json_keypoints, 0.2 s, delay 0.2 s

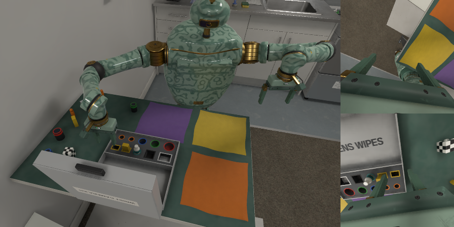R 534 -447 109, -1 1 -100, -20 -98 0, 56. L 410 275 208, 0 0 -100, 0 -100 0, 110. Base. Camera 1104 -216 798, -73 4 -69, 4 100 1
{"right": {"points": [535.0, -447.3, 228.7, 541.7, -409.2, 108.8, 526.4, -483.9, 108.5]}, "left": {"points": [409.7, 274.7, 327.9, 410.2, 209.9, 207.8, 410.0, 339.9, 208.0]}, "base": [0.0, 0.0, 0.000]}

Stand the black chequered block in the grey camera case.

{"right": {"points": [533.4, -528.2, 228.3, 538.4, -490.1, 108.4, 527.0, -565.5, 108.2]}, "left": {"points": [409.6, 274.6, 327.9, 410.1, 209.9, 207.8, 410.0, 339.9, 208.0]}, "base": [0.2, 0.0, 0.000]}
